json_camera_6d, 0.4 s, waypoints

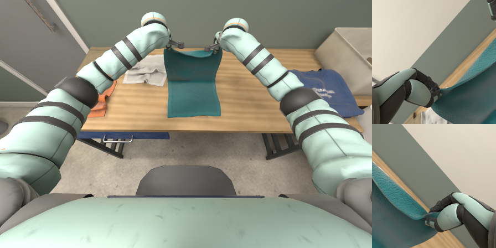R 141 -348 587, 0 16 99, 1 -99 16, 1, tips 15 32 105, 18 45 105, 6 45 104. L -79 -346 566, 1 16 99, 0 99 -16, 0, tips 17 -38 102, 19 -46 105, 7 -43 104. Base. Head 0 57. Camera 1382, 0 -46 -89
{"right": {"position": [0.141, -0.348, 0.587], "rotation": [-1.000, -0.007, 0.000, 0.007, -0.987, 0.162], "gripper": 0.001, "thumb": [0.015, 0.032, 0.105], "index": [0.018, 0.045, 0.105], "middle": [0.006, 0.045, 0.104]}, "left": {"position": [-0.079, -0.346, 0.566], "rotation": [1.000, 0.000, -0.006, -0.001, 0.987, -0.162], "gripper": 0.000, "thumb": [0.017, -0.038, 0.102], "index": [0.019, -0.046, 0.105], "middle": [0.007, -0.043, 0.104]}, "base": [0.000, 0.000, 0.000], "head": [0.000, 1.000]}

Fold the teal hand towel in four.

{"right": {"position": [0.143, -0.282, 0.567], "rotation": [-1.000, -0.008, 0.000, 0.007, -0.986, 0.169], "gripper": 0.000, "thumb": [0.019, 0.070, 0.081], "index": [0.016, 0.022, 0.091], "middle": [0.004, 0.034, 0.098]}, "left": {"position": [-0.077, -0.274, 0.545], "rotation": [1.000, 0.001, -0.003, -0.002, 0.985, -0.171], "gripper": 0.000, "thumb": [0.019, -0.068, 0.082], "index": [0.015, -0.021, 0.090], "middle": [0.005, -0.033, 0.098]}, "base": [0.000, 0.000, 0.000], "head": [-0.002, 0.999]}
